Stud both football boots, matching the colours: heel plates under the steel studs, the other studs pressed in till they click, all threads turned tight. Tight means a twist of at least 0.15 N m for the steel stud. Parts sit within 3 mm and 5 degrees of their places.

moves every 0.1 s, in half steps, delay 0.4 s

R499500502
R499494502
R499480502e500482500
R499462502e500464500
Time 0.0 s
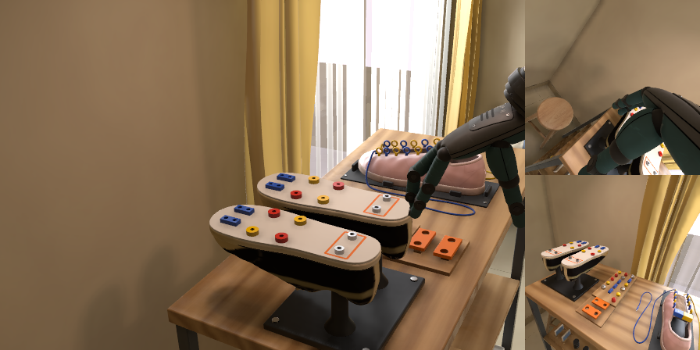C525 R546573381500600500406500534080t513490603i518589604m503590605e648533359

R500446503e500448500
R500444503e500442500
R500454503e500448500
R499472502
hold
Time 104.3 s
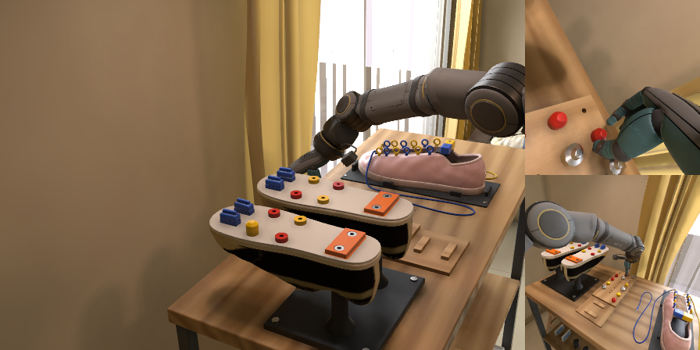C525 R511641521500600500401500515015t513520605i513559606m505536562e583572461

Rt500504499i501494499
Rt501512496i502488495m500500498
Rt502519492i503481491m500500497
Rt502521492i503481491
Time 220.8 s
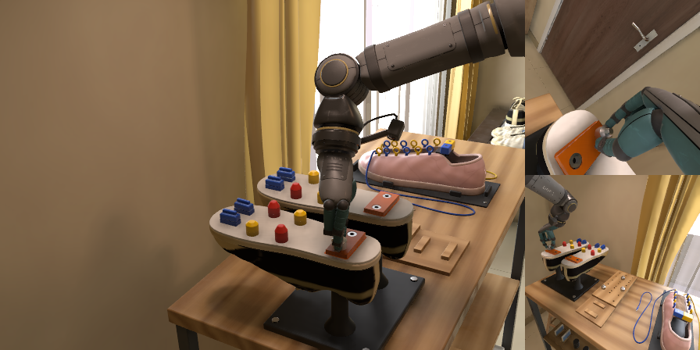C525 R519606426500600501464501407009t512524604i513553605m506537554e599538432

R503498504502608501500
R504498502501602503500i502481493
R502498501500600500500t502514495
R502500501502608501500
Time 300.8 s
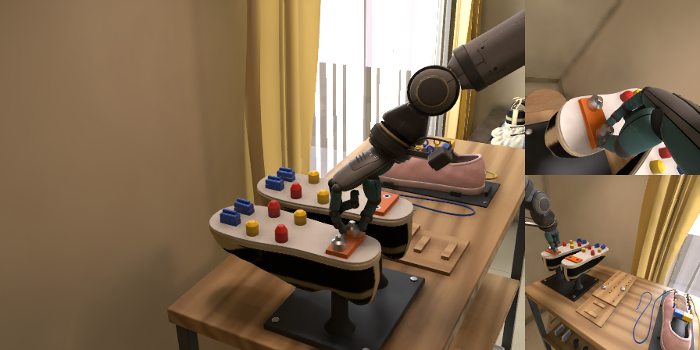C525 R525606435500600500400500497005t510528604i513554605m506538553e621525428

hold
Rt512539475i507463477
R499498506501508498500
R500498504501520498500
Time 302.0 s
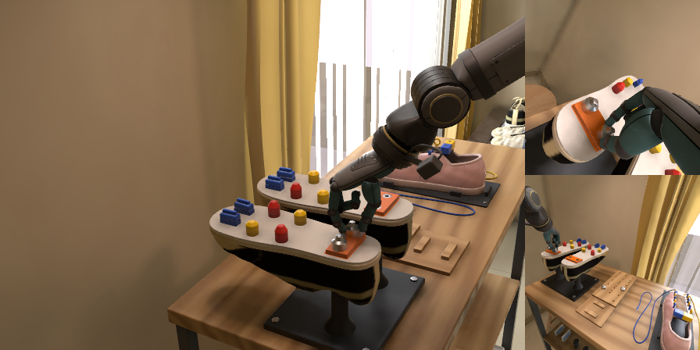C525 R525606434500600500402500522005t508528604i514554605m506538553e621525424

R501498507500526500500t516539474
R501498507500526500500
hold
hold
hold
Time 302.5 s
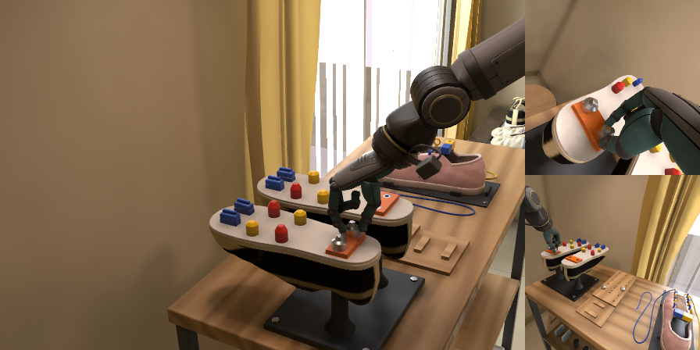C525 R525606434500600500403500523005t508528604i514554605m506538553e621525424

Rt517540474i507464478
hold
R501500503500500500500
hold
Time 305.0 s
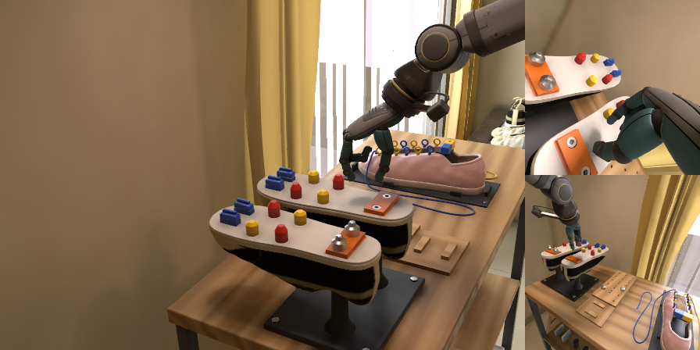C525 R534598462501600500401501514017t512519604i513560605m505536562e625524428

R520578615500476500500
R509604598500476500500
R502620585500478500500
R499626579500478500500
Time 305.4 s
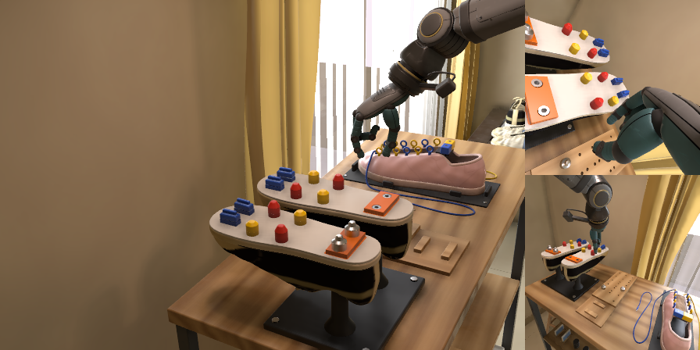C525 R540599484500600500400500501017t512519604i513560605m505536562e622527438

R498628576502478501500
R497622564502480501500
R498608546502486501500
R499584527
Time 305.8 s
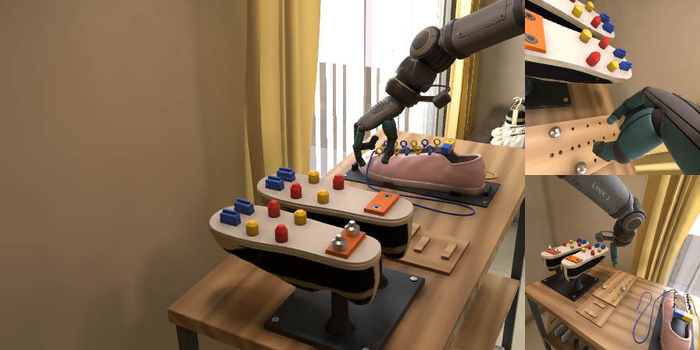C525 R542612501500600500401500488017t512519604i513560605m505536562e616536454

R501552512
hold
hold
hold
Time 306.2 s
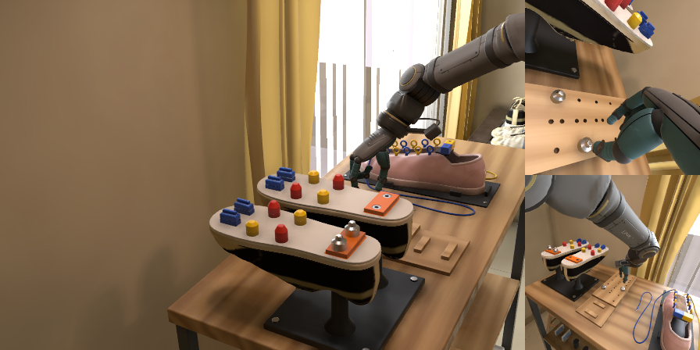C525 R542632512500600500403500477017t512519604i513560605m505536562e611551467

hold
hold
hold
hold
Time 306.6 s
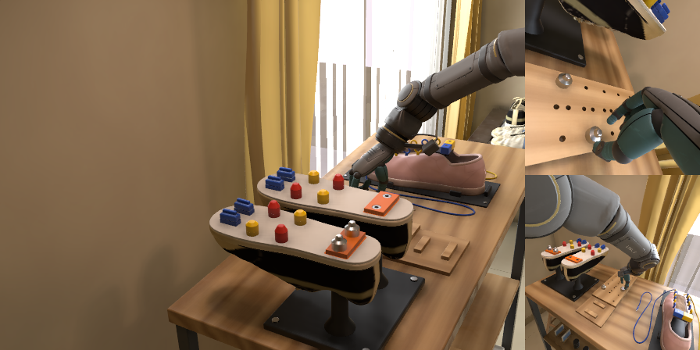C525 R542638514500600500403500476017t512519604i513560605m505536562e610555469

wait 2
R499510497
R498520495
R499528493
R500526496
R501518498
R500512500
hold
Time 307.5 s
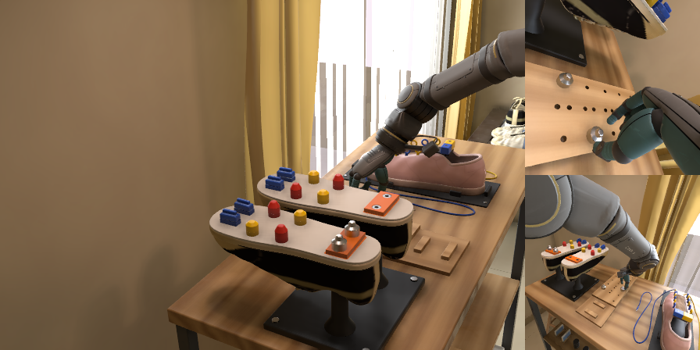C525 R542640513500600500403500476017t512519604i513560605m505536562e610556469

hold
hold
Rt500502500i499498500
Rt500504500i499496500
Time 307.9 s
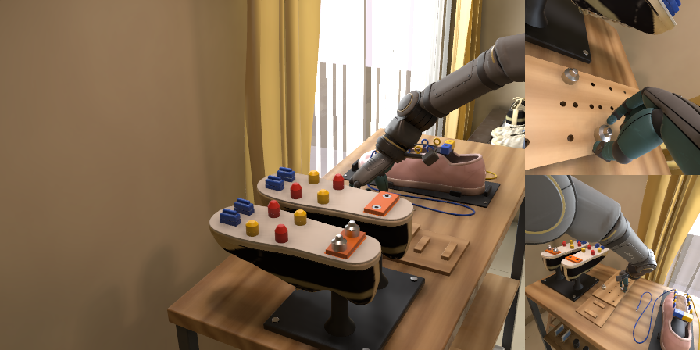C525 R542643513500600500403500476017t512519604i513560605m505536562e610557470

Ri500496500
Rt500504500i500495500
Rt500503500i500495500
Rt500503500i500495500
Rt500499500i500499500
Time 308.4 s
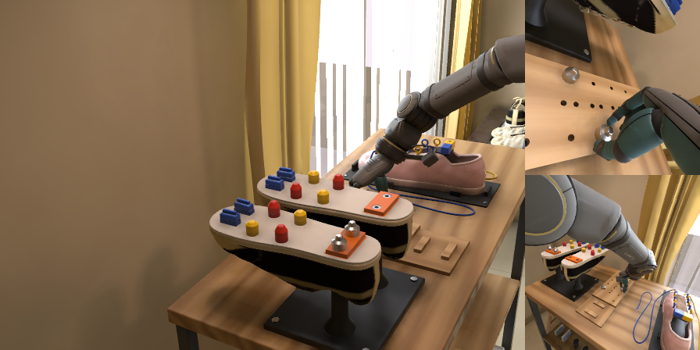C525 R542644513500600500403500476013t512521604i512558605m505536562e610557470

Rt501507498i501492497m500500499
Rt502515496i503485495m500500497
Rt502520493i503482493
Rm500500497
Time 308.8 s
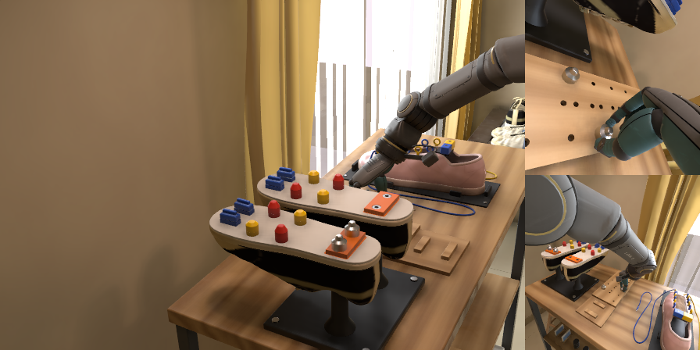C525 R542643513500600500403500476009t512523604i513554606m505536562e610557470

R500496500t502520493i503482493m500500497
R500492500
R500488500m500500497
R502482501
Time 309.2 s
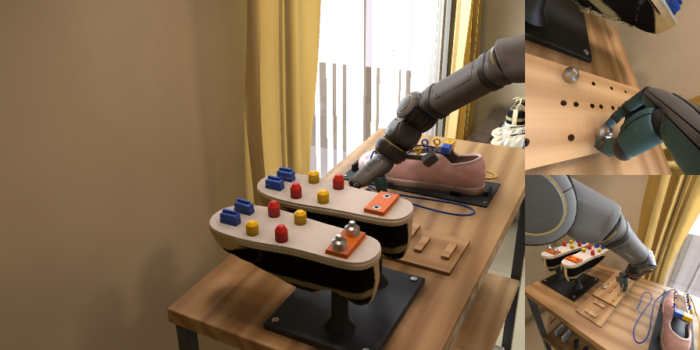C525 R542644513500600500403500476007t513524604i513553605m505536559e610557470

R502474501
R501464498m500500498
R501444494500492500500
R501424485500480500500
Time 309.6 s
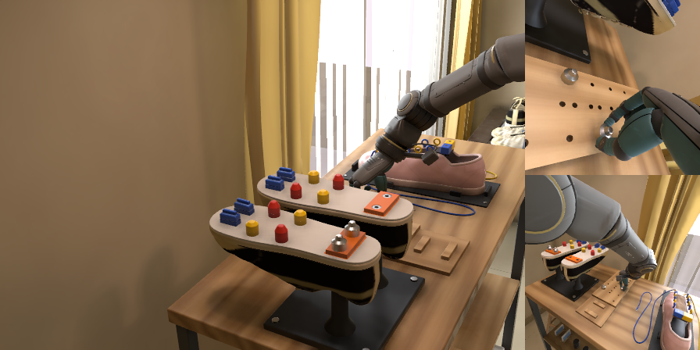C525 R542642513500600500403500476007t512525604i515553605m505536556e610557470

R502402467500468500500t505519494m500501499
R502386449500458500500
R502376433500452500500
R502370424498448499500
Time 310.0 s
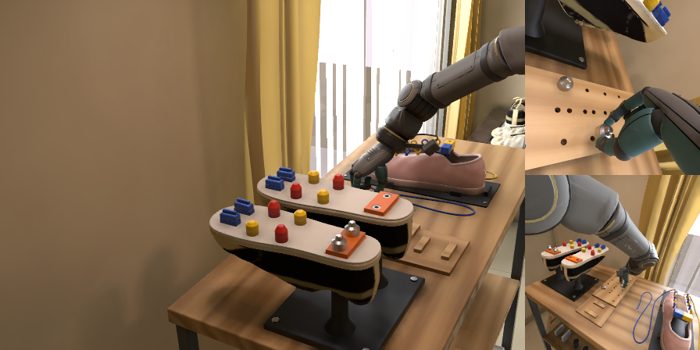C525 R542637512500600500403500474007t512525604i515553605m505536554e611554469

R503372418498448499500
R500380411498446499500
R495404395498446499500
R488432378498446499500
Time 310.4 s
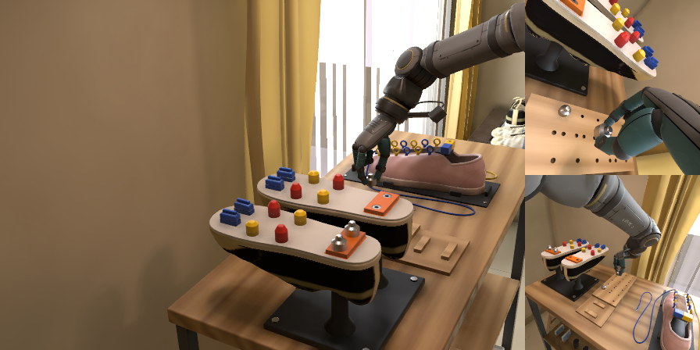C525 R542619505500600501411500454007t513525604i515553605m505537553e612548464

R482462364498448499500
R480484355500448500500
R477496352500448500500
R479504357500450500500
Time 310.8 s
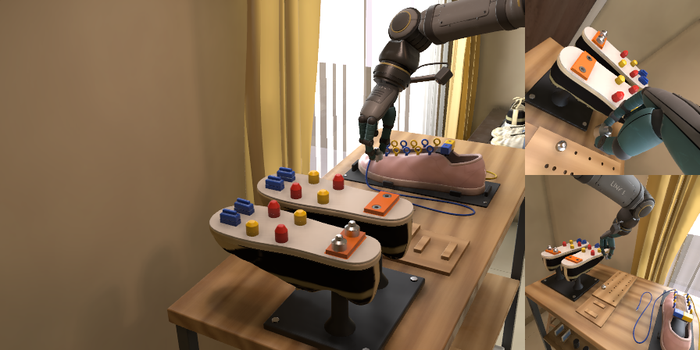C525 R542601490500600500428500431007t514525604i515553605m505537553e614541458

R481518386498460499500
R488532421498474499500
R493532458498486499500
hold
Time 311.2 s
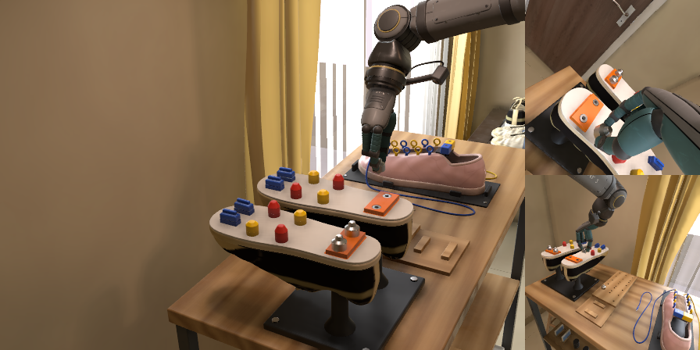C525 R539598468500600501450500413007t514525604i515553605m505537553e613536451

Rt504519493m500501499
hold
hold
hold
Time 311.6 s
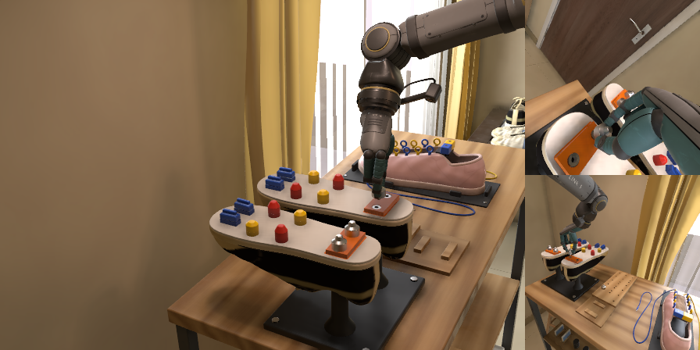C525 R537603455500600500464500407007t514525604i515553605m505537553e611535448

hold
hold
R501498503
hold
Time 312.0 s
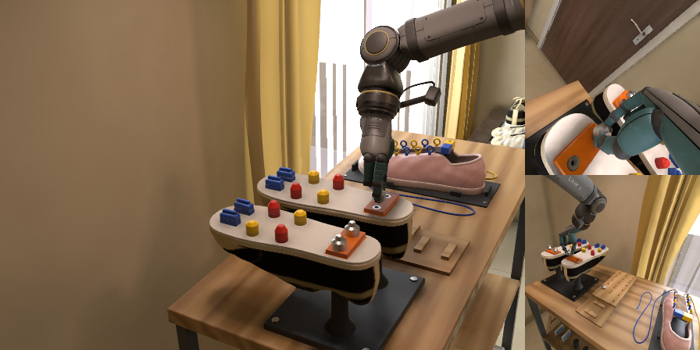C525 R537603454500600500464500407008t515525604i515553605m505538552e611535448

hold
R496502503
R495506502
R493508501
R496510500
R497508501
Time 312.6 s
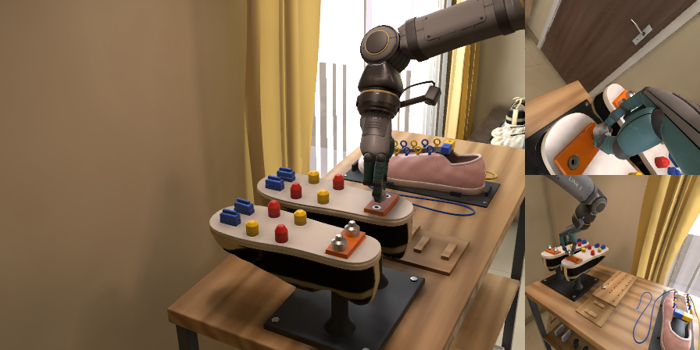C525 R537603455500600500464500407008t515525604i515553605m505538552e611535448

R500510500
R502508501
R502508501
hold
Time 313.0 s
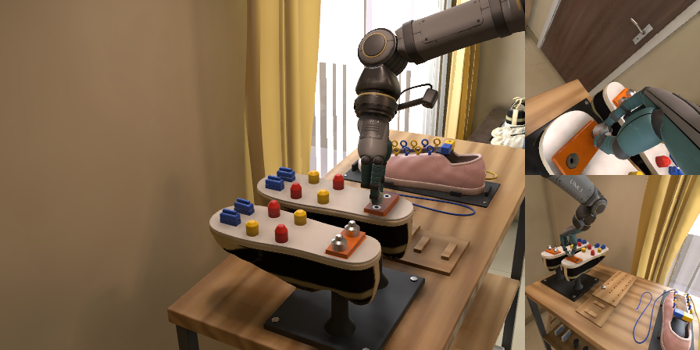C525 R536604455500600500464500407008t515525604i515553605m505538552e610536448

hold
R504502502500506500500
R507502499500518500500
R507502499500554500500
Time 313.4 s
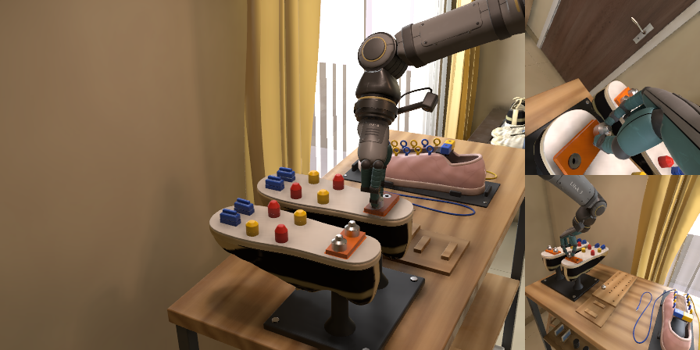C525 R536606455500600500464500407008t516525604i515553605m505538552e610536449

R507502499500590500500
R506502501500622500500
R504502500500636500500t504517494i500482493
R504502500500642500500
R504502500500640500500
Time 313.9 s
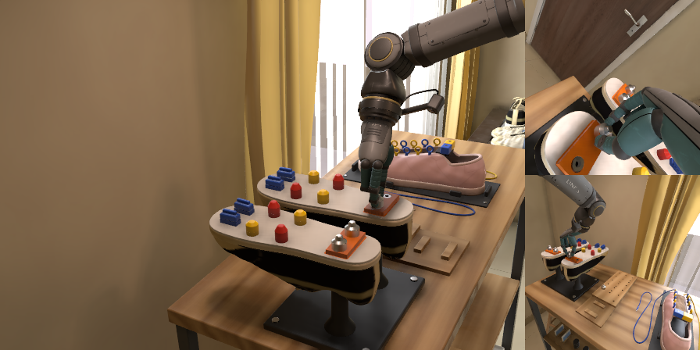C525 R536606455500600500451500413008t514525604i515553605m505538552e612535447

R504502502499624502500i503483494
R504502502499604502500
R504502502499588502500
R503502499499580502500
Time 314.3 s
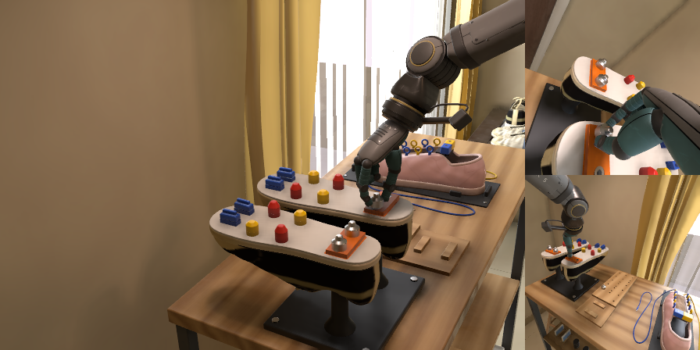C525 R537606454501600501406501465008t514525604i513553605m505538552e622526436

R501502498499578502500
R501502498499576502500t500516495
R501502498500578500500
R500502500500590500500
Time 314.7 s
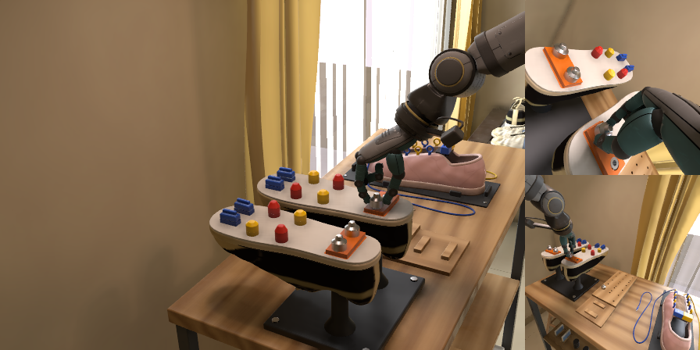C525 R537606455501600500402501522007t516526604i513554605m505538552e627523426

R500502500503610499500
R499502502502628501500
R499502502504638502500
R499502502502642501500
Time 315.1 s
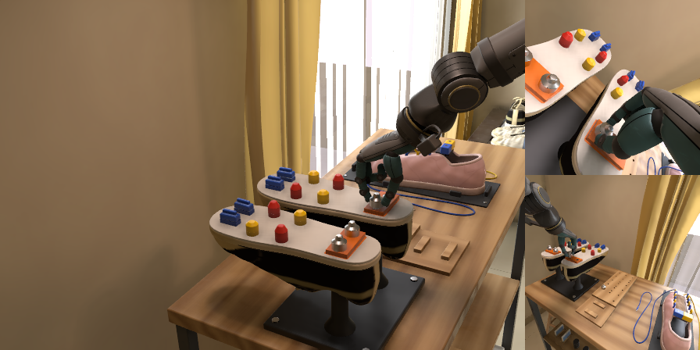C525 R537606454500600499419501559007t515527604i513555605m505538552e628523424

R501502503503642499500
R501502503501644498500
R501502503501644498500
R501502503501644498500
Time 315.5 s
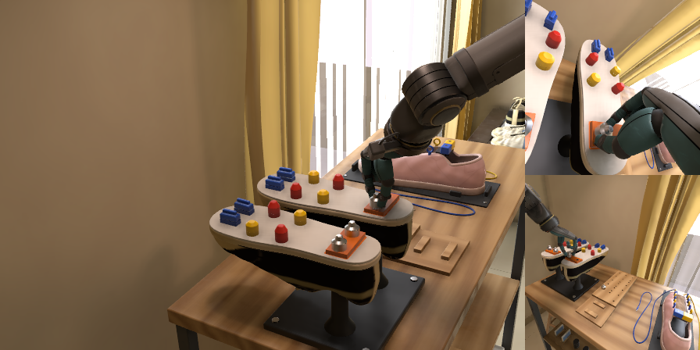C525 R537606454500600499472501596007t515526604i513554605m505538552e620525424

R501502503501642498500t501517494
R501502503501620498500t500508498i501492498
R501502503501584498500t501500500i500501500
R501502503500518500500t501499500
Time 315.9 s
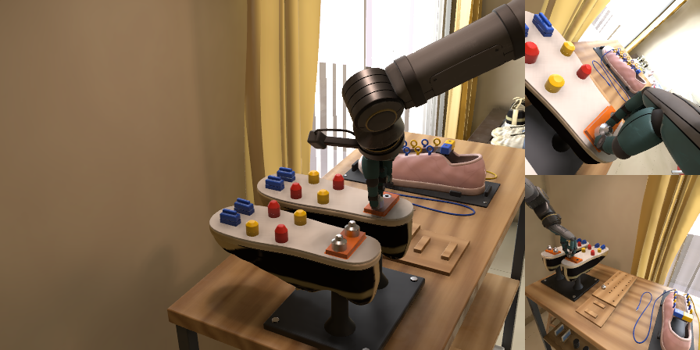C525 R537606454499600500547501588008t514525604i513553605m505538552e604532425

R501502503500450500500t502499500i500502500
R502500501500394500500t501498500i500502500
R502498501500364500500t501497500i500503500
R503496499500352500500t500496500i500503500
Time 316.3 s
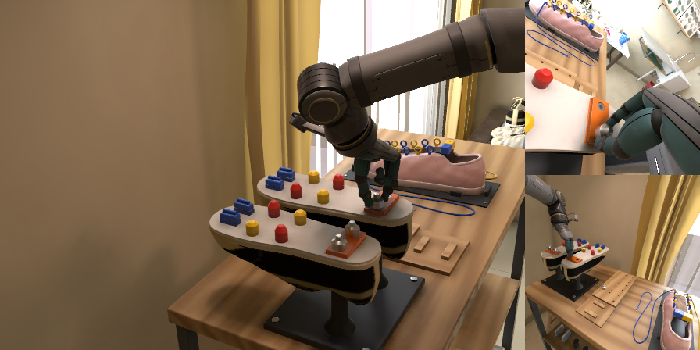C525 R537606454500600500589500546010t513524604i513554605m505538552e591543428

R502496501500350500500
R502498501502350501500t499498500i500502500m500499504
R503498499502350501500m500499505
R503500499502352501500t499500500m500498507
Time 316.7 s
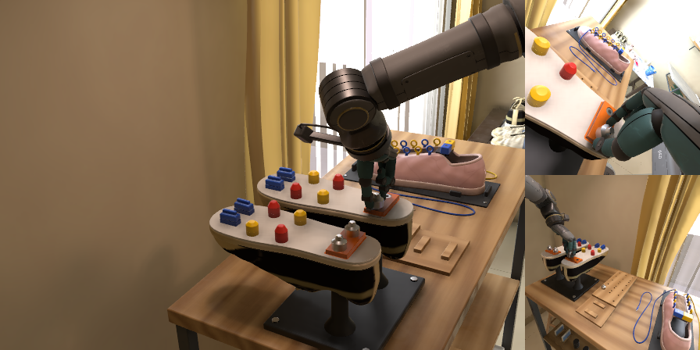C525 R537606455499600500555501584014t514521605i513557605m505538552e598537426

R502500496500356500500m500499506
R501500498500368500500m500500502
R499498502502388501500m500500502
R498496504501406503500m500500502
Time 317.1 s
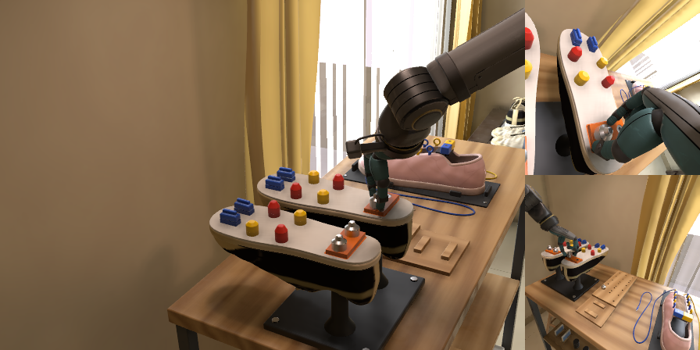C525 R537606455500600500477500597017t514519605i513559605m505537556e615527424

R499496506501418503500m500500502
R499496506502420501500
R500498504502420501500
R498498504502418501500m500500501
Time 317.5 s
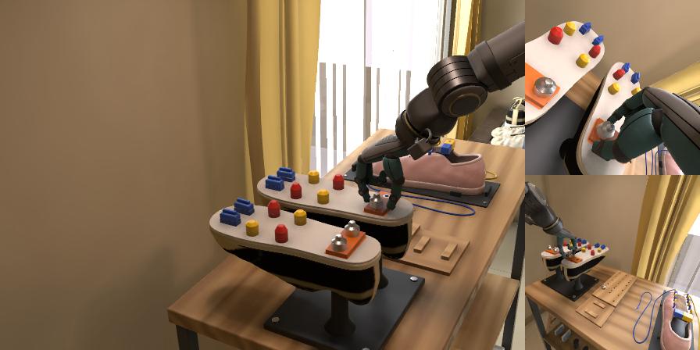C525 R537606454501600499420501560016t513519605i513560605m505536560e626523423

R496498500501414503500
R496498500499396502500
R496498500499376502500
R497498501499360502500
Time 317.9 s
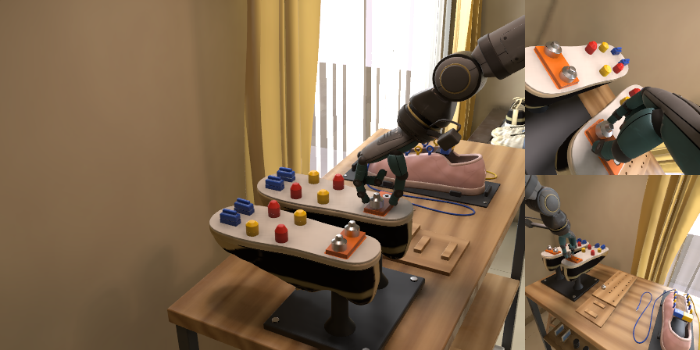C525 R538606455501600500402501521016t513519605i513560605m505536562e628523425

R499498502499352502500
R501498503499350502500
R501498503497348501500t499502500i500498500
R501500503498350499500t499505500i500495500
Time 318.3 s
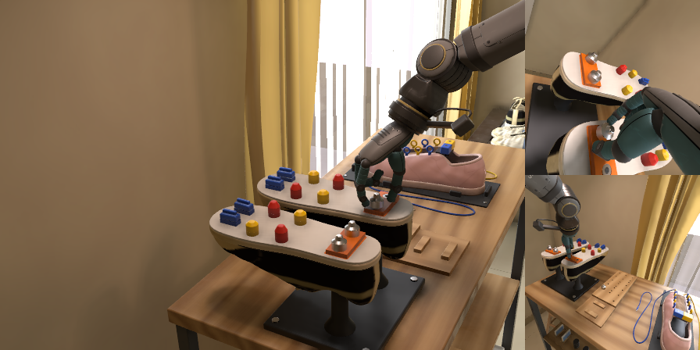C525 R537606454501600501406501466016t513519605i513560605m505536562e624525431

R501500503498354499500
R503500504500392500500t500505500i500495500
R502498501500436500500t500504500i500495500
R504498502t500504500i500499500
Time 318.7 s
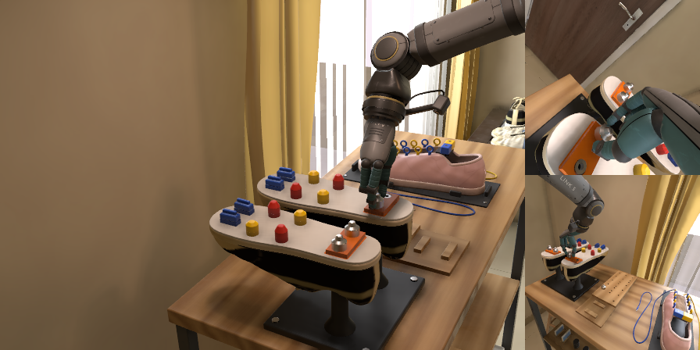C525 R537605454499600500460500408015t513520605i513559605m505536562e612533444

Rt500503499i500496499
Rt501510497i502489497m500500498
Rt502516494i503482493m500500497
Rt502518494i503480493
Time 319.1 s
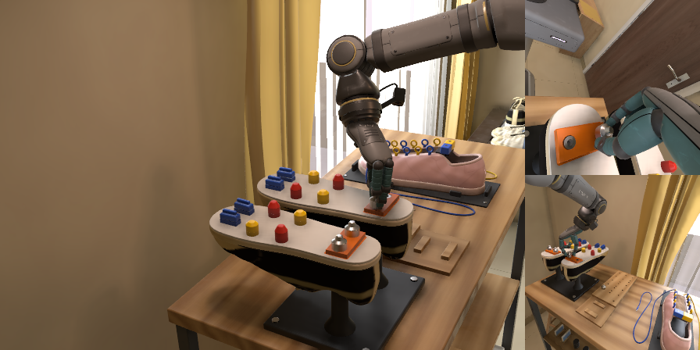C525 R537606455499600500516500401009t513524605i512555606m505536562e601544450

Rt502518494m500500497
R502498501m500500497
hold
Rm500500497
hold
R502498501
